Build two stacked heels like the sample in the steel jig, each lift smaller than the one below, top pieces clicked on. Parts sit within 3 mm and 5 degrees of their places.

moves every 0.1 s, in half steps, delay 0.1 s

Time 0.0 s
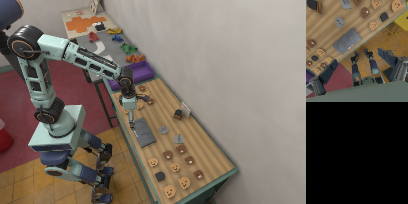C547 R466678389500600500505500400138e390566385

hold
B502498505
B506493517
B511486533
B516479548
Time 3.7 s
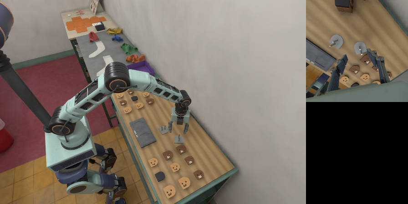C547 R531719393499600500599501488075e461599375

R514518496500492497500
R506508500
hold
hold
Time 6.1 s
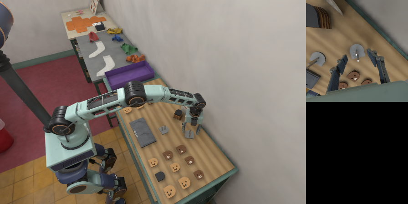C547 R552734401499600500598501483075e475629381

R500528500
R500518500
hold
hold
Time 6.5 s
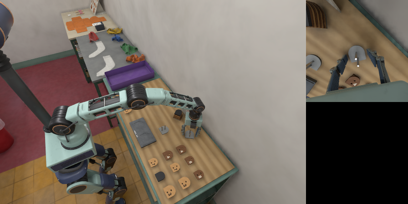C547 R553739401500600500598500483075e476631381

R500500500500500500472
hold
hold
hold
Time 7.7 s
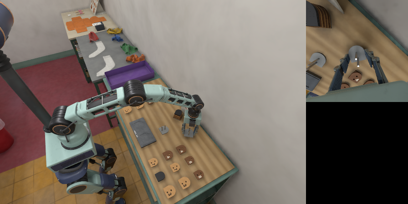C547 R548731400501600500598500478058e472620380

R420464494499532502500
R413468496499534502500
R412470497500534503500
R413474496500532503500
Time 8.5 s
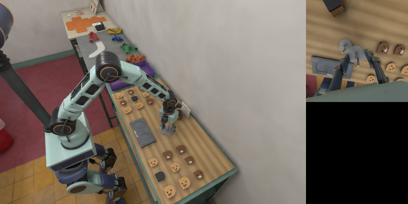C547 R510721398501600500577499436058e450588382

R420514497500532503500
R419518495500534503500
R415520494499534502500
R423518497499534502500
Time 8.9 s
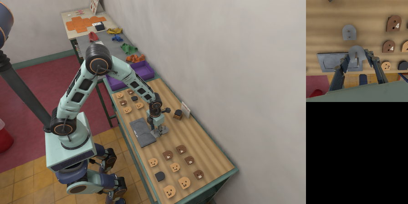C547 R491725397501600500558500418058e443583384

R436518497499530502500
R450524496499518502500
R463528497500508503500
R479524497502504501500
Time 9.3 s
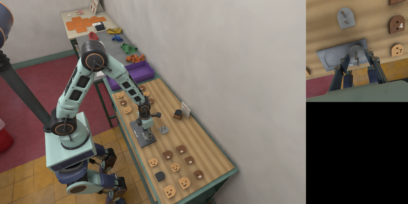C547 R480731396500600500544500410058e442582387

R490518499
R497510500
hold
hold
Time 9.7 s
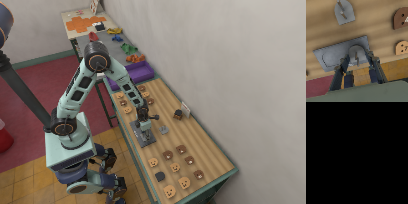C547 R479733396500600500544500410058e443584387

hold
R500504503
R500510506
R500512506
R500510503
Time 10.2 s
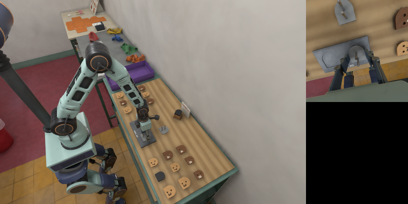C547 R479735397500600500544500410058e444585388

R500506500
R498506499
hold
hold
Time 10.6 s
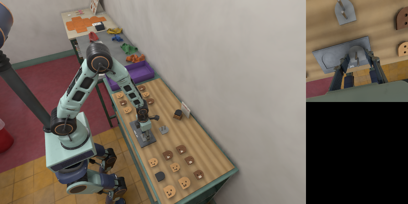C547 R479735397501600501544501410058e445585388

R500502500
R500498500
R500494500
R498492499
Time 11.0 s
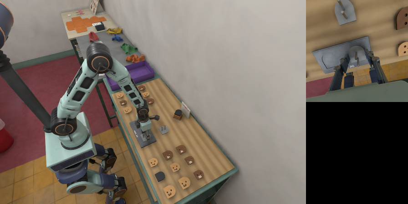C547 R479735397500600500544500410058e444585388

R498494499
hold
hold
R500504500
R500506500
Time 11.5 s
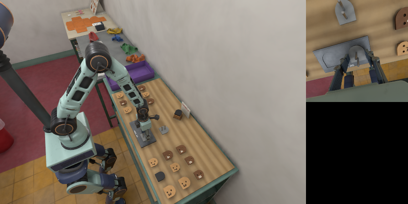C547 R479734397500600500544500410058e444584388

R500506500
R500506500
R500506500
R500504500
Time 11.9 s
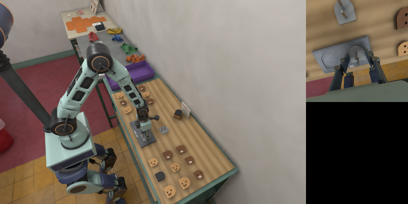C547 R479736397500600500544500410058e445585388

R500502500498498499500
hold
R500502500500500500500
hold
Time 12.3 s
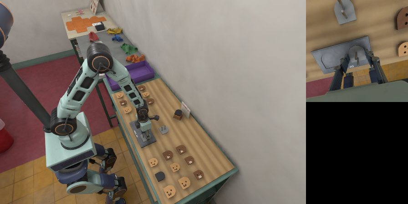C547 R479736397500600500544500410058e445585388

R500502500500500500511
hold
hold
hold
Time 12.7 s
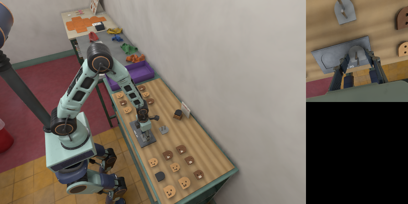C547 R478736397500600500544500410069e445585388

R500498500500500500506
R502486501
R500468503
R497442513
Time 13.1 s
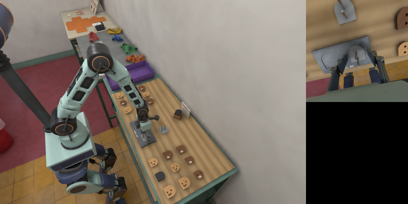C547 R479734397500600500544500410075e442583388

R495424530
R489428555
R485442578
R484462595
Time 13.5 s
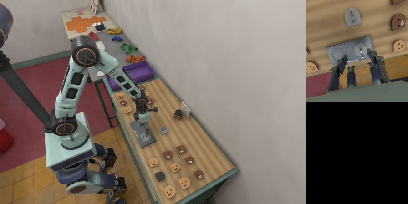C547 R477719405501600500544500410075e429575390

R481482603
R480496605
R479500606
R479500606
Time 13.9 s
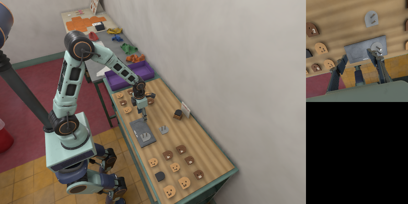C547 R472715428500600500544500410075e426577400

R481502606
R481512603
R480526602
R482544590
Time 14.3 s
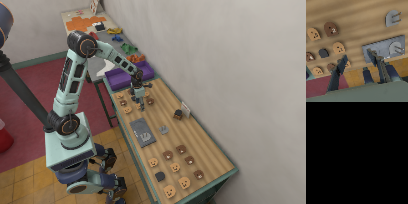C547 R468717451500600499544500410075e425583412

R485556575
R489556555
R494550537
R497536521
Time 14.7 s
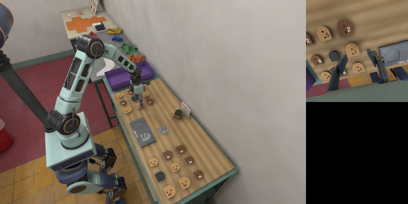C547 R464728466500600499544499410075e427594423

R498522511
R499510504
hold
hold
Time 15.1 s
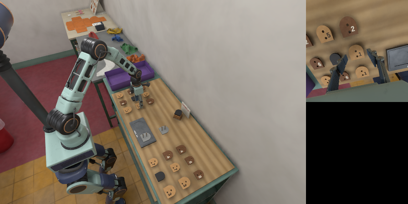C547 R464733469500600500544500410075e428596425

R499510502
R496522502
R496526502
R499520502
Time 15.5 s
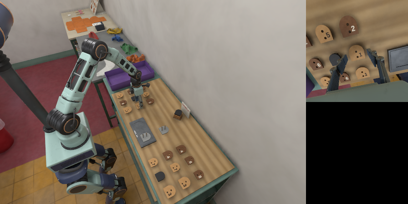C547 R463736469500600500544500410075e429598427

R502510501
hold
hold
R498500499500500500482
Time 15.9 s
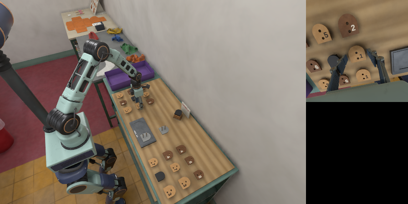C547 R464738469500600500544500410075e429599427

hold
R500500500
hold
R500498500500500500496
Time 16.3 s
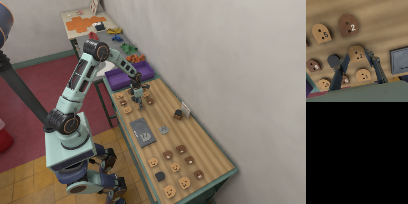C547 R463738469500600500544500410059e429599427

R501486498
R502472491
R508460467
R515454441
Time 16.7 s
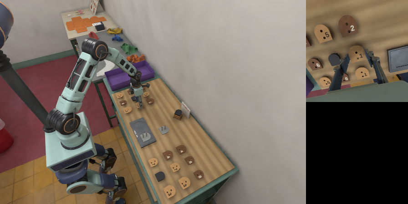C547 R464732466500600500544500410058e428594423

R520458419
R524470406
R525474402
R523476401
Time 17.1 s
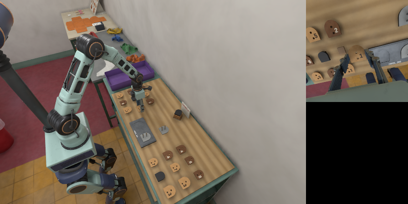C547 R469725446500600501544501410058e429585410

R523478401
R525482402
R525486399
R525490399
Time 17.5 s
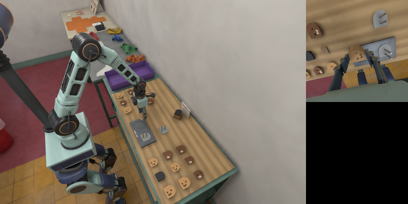C547 R475720424500600501544501410058e431579397

R523492404
R522496411
R518500425
R515500441497500500490
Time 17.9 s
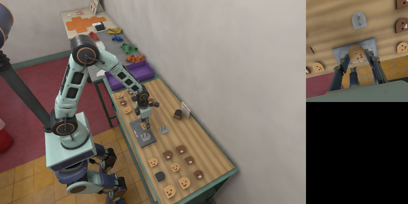C547 R480720404500600501544501410058e434577387

R510500461
R505500476
R502500489
hold
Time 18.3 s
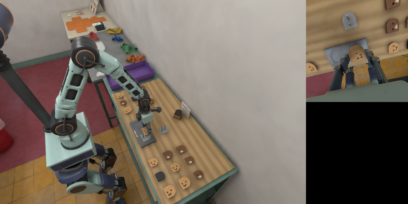C547 R482720398500600500544500410058e434577385

hold
hold
hold
R491506495
R481510491
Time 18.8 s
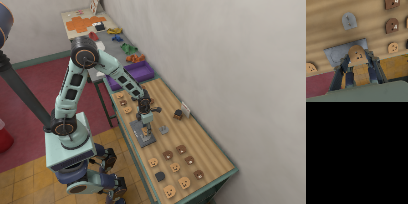C547 R481720398500600500544499410058e434577385

R483512493
R490512496
R498512499
R498516499
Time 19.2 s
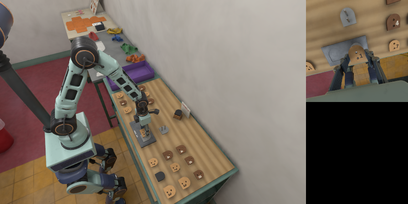C547 R478722397500600500544500410058e435577385

R498524499
R500534500
R500542500
R500544500
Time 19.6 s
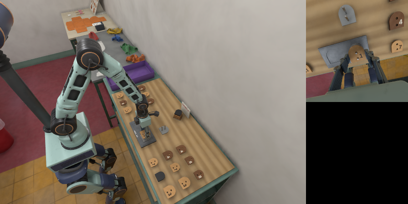C547 R478729396500600499544500410058e441581386

R500534500
R500522500500500500512
R500510500
hold
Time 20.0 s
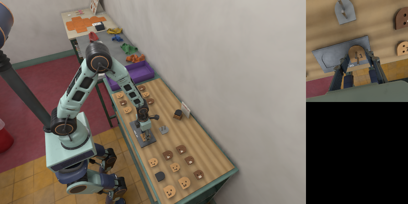C547 R478735396500600499544500410066e445585388

hold
R500496500500500500503
R500486500
R500470503
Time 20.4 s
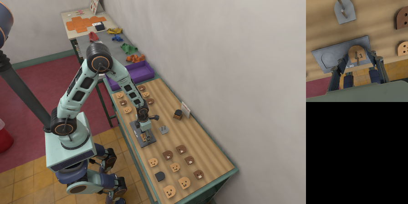C547 R478735396500600500544500410073e444584387

R501446514e456468501
R502426531e441462504
R507428556e444468512
R509442577e460482524
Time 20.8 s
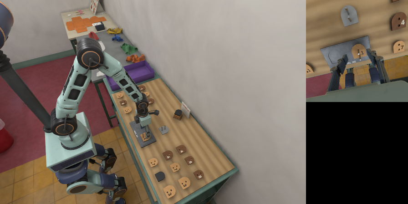C547 R479722401500600500544500410073e433577388

R509462596e480498535
R510480601e493510542
R510494604e502518547
R510500607e506524551
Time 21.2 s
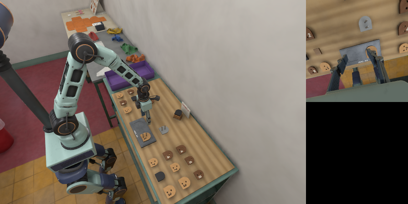C547 R480714422500600499544499410073e430579397

R510502607e506526551
R510500604503498500500
R511500606
R510504604
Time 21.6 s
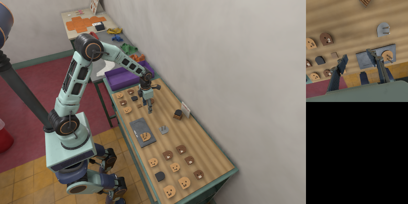C547 R482714446500600500545500411073e432585409

R508516603
R509528599
R509544587
R506556575
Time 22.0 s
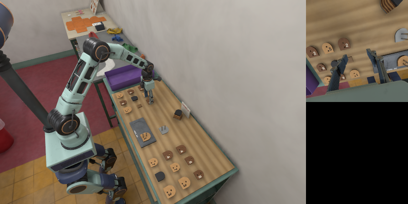C547 R484719468500600499545500411073e435597421

R506558553501500498500
R504550538
R503536521
R502520510
